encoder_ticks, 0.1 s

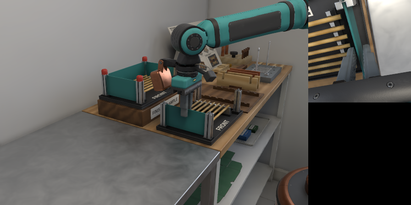R joints -62 13 86 0 80 51, 408 644 85, 0 0 -100, -19 98 0, 14. Base. Camera -117 1295 439, 67 -65 -36, -70 -71 -1
1345,2199,3029,2045,2962,2625,14,0,0,2048

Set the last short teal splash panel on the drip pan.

1345,2198,3025,2046,2968,2624,14,0,0,2048
